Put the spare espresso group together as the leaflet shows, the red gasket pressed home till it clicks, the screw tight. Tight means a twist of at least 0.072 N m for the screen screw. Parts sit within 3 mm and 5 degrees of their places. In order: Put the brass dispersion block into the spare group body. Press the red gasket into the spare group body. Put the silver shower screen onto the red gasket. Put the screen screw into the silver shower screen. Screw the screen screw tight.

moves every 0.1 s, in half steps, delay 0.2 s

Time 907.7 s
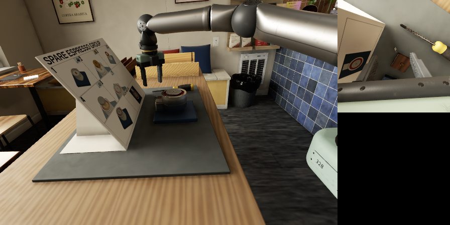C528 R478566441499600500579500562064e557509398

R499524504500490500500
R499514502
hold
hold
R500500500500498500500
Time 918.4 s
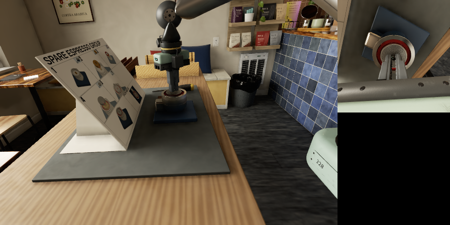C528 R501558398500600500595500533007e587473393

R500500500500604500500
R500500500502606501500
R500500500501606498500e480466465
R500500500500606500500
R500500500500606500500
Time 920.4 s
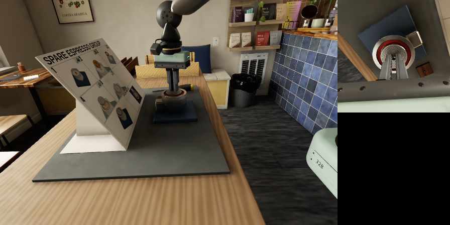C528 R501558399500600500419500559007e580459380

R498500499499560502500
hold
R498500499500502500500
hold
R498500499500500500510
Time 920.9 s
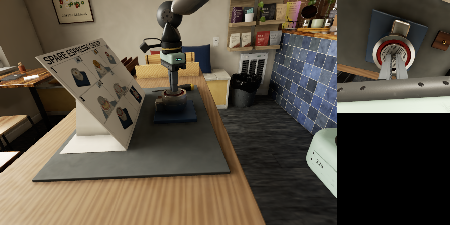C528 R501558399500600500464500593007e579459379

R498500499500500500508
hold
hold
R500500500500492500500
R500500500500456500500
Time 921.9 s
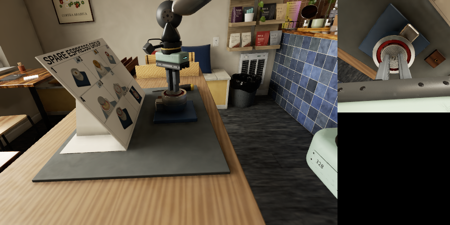C528 R501558399500600501416500555015e583463385

R500502500498400499500
R500502500500400500500
R500500500500398500500
R500500500500400500500
R500500500500400500500
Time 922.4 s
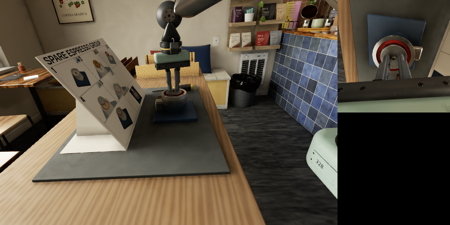C528 R501558398500600500408500461015e587472393

R500500500500400500500
R500500500500400500500
R500500500500400500500
R500500500500400500500
R500502500500400500500e506536519
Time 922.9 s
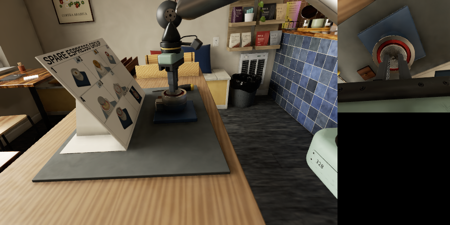C528 R501558398500600500480500402015e590481399

R500500500500400500500
R500500500500400500500
R500500500500398500500
R500502500500400500500e502530513
R500500500502400501500
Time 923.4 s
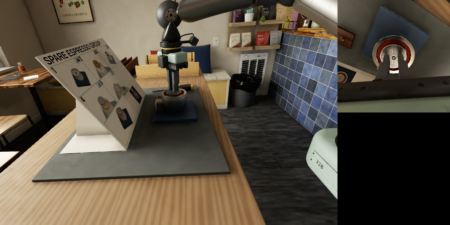C528 R501558398500600500570500429015e591489403

R500500500502400501500e499504502
R500500500500400500500
R498500499500400500500e498498499
R500500500500400500500e499492497
R501498498500400500500
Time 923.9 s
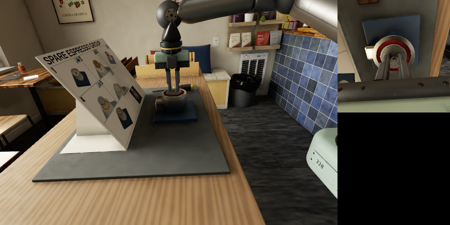C528 R501558399500600500598500518015e591492404

R500502500500398500500e499496497
R499502502500406500500
R500498500500442500500
hold
R500500500500498500500
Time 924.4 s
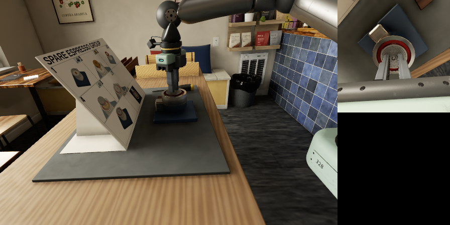C528 R501558398500600500546500589015e591493405

hold
R500500500500500500485
hold
hold
hold
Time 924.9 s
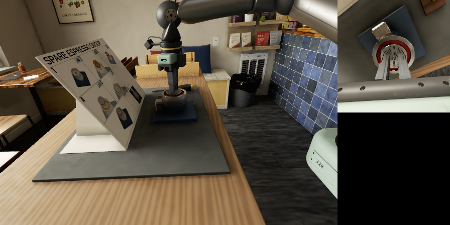C528 R501558399500600500543500590007e591493405

R500500500500508500500
R500500500500544500500
R500500500500582500500
R500500500500596500500
R500500500500600500500
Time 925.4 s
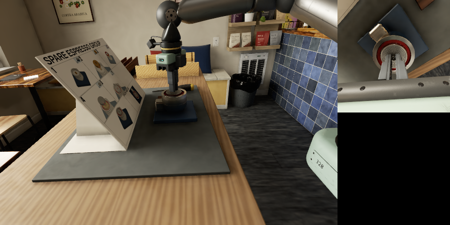C528 R501558399500600500570500571007e591490403

R500500500500600500500
R500500500500600500500
R500500500501602498500
R500500500501600498500
R500500500500600500500
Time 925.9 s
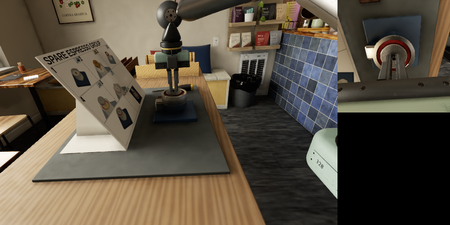C528 R501558399500600500598500482007e589481399

R500500500500600500500
R500500500500600500500
R500500500500600500500
R500500500500600500500
R500500500501600498500
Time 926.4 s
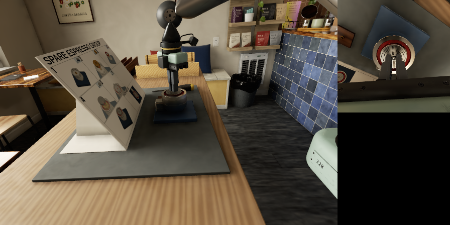C528 R501558399500600500540500408007e587472393

R500500500501600498500
R500500500500600500500
R500500500500600500500
R500500500500602500500
R500500500500602500500
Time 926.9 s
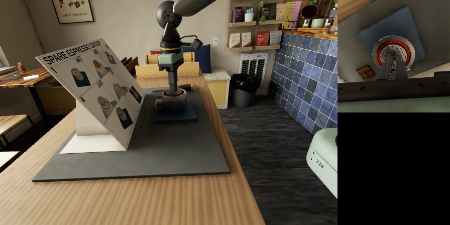C528 R501558399500600500447500415007e583464385

R500500500500600500500
R500500500500600500500e491488484
R500500500500600500500e499498497
R500500500500600500500e499498497
R500500500500600500500e499498497
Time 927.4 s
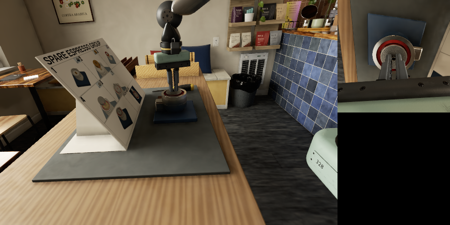C528 R501558399500600500400500498007e580460380

R498500499500600500500e501502503
R498500499500600500500e502504505
R498500499500600500500e499498497
R498500499500594500500
R498500499500558500500
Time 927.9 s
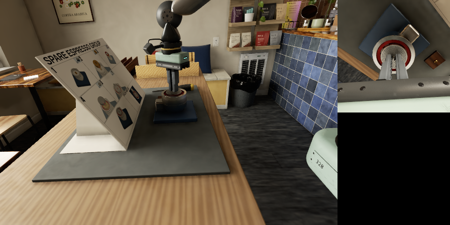C528 R501558399500600500442500581007e580460380

hold
hold
hold
R498500499500500500510
R498500499500500500508
hold
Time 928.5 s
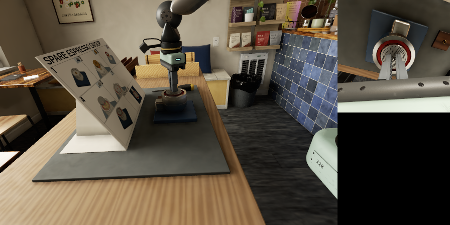C528 R501558399500600500465500594007e579458378

hold
R502500501500476500500
R500500500500434500500
R500500500500406500500
R500500500500400500500
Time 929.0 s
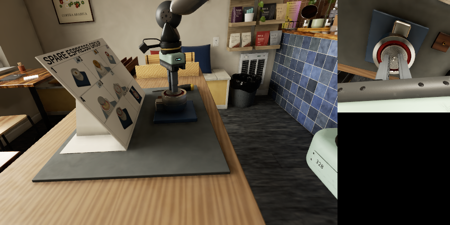C528 R501558398500600500451500587015e580460380

R500500500500400500500
R502500501500400500500
R500500500500400500500
R500500500500400500500
R500502500498400499500
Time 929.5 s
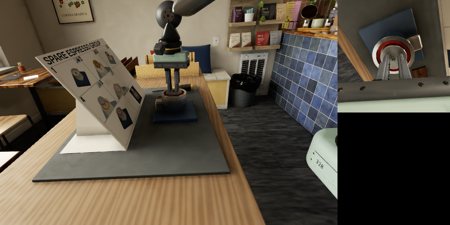C528 R501558398500600500400500509015e585467388

R500502500498400499500
R500500500500400500500
R500500500500400500500
R500500500500400500500
R500500500500400500500
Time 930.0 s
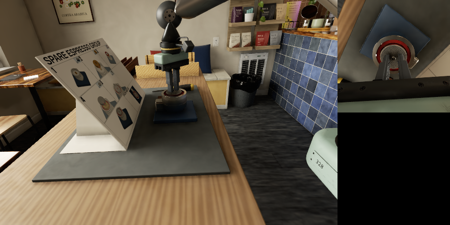C528 R501558398500600500436500423015e588476396

R500500500500400500500
R500502500500400500500
R500502500500398500500
R500500500500398500500e504534518
R500500500500400500500
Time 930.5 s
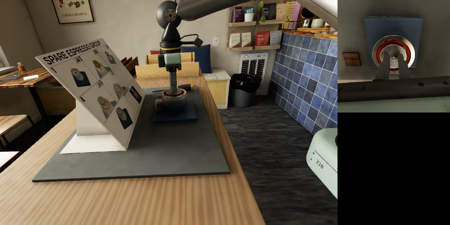C528 R501558398500600500528500404015e590484401

R500500500500400500500
R500500500502400501500
R500500500502400501500
R501500498500400500500e499506502
R500500500500400500500
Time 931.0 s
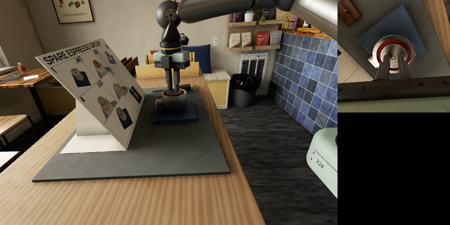C528 R501558399500600500595500470015e591492404

R500500500500400500500e499504502
R500502500500400500500e499494497
R498500499500400500500
R500500500500400500500
R500500500500422500500
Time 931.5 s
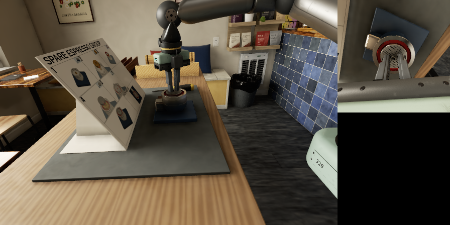C528 R501558398500600500578500562015e591493405

R500498500500464500500
R500500500
hold
hold
R500500500500500500485
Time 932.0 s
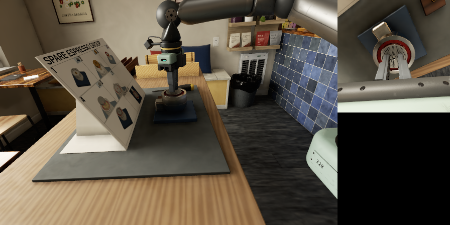C528 R501558398500600500543500590015e591495405

hold
hold
hold
R498500499500524500500e497474490
R498500499500566500500e496454482
R500500500500592500500
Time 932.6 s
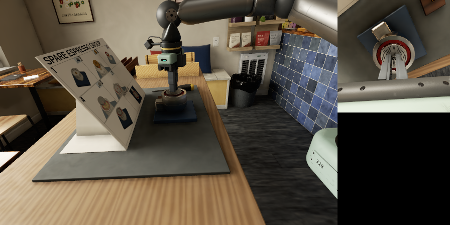C528 R501558399500600500546500589007e591493405

R500500500500598500500
R500500500500600500500
R500500500500602500500
R500500500500600500500
R500500500500600500500
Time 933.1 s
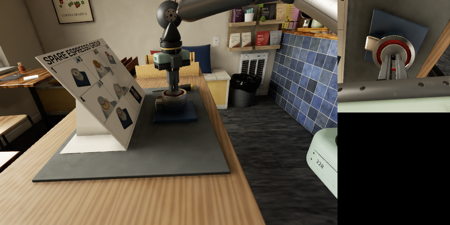C528 R501558399500600500598500520007e590482400

R500500500501600498500
R500500500501600498500
R500500500500600500500e493480485
R500500500500602500500
R500500500500600500500
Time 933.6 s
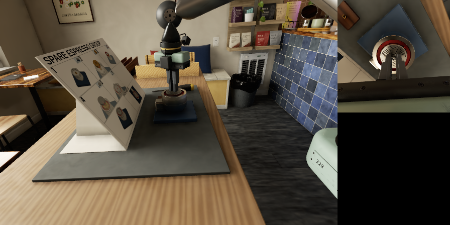C528 R501558399500600500572500430007e588474395

R500500500500600500500
R500500500500600500500
R500500500500600500500
R500500500500600500500
R500500500500600500500
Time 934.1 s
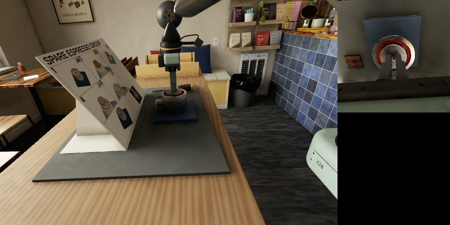C528 R501558399500600500482500402007e585467388

R500500500500600500500
R500500500501600498500
R500500500501600498500
R500500500500600500500e493490489
R500500500500600500500e502500501
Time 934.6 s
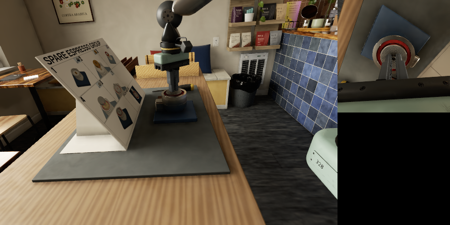C528 R501558399500600500409500460007e580460380

R500500500500602500500e500498500
R500500500500600500500e500498500
R500500500500600500500e502500501
R500500500500600500500e499498497
R500500500502600501500
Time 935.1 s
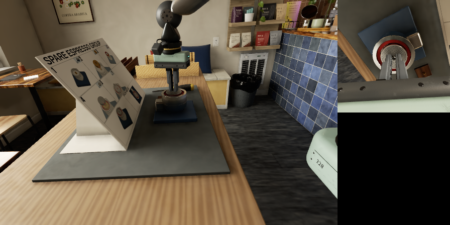C528 R501558399500600500415500553007e580460380

R498500499502578501500
R498500499500536500500
hold
hold
R500500500500500500510
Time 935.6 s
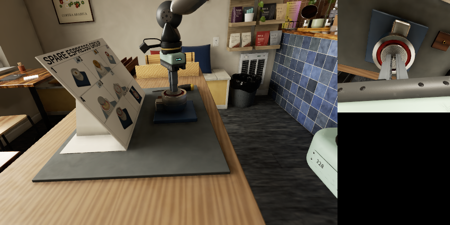C528 R501558399500600500465500594007e578458377

R500500500500500500508
R500500500500492500500
R500500500500456500500
R500500500500418500500
R500502500500402500500
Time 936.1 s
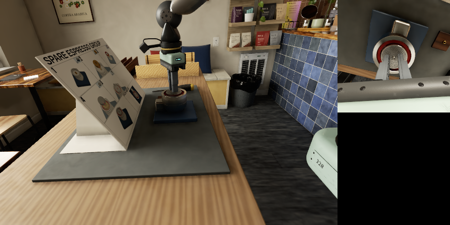C528 R501558398500600500458500591015e579458379

R500502500500400500500
R500500500500400500500
R502500501500400500500
R500500500500400500500
R500500500498400499500
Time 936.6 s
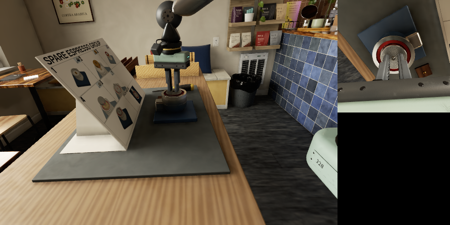C528 R501558398500600500402500519015e584465387

R500500500498400499500
R500502500500400500500
R500502500500400500500
R500500500500400500500
R500500500500400500500
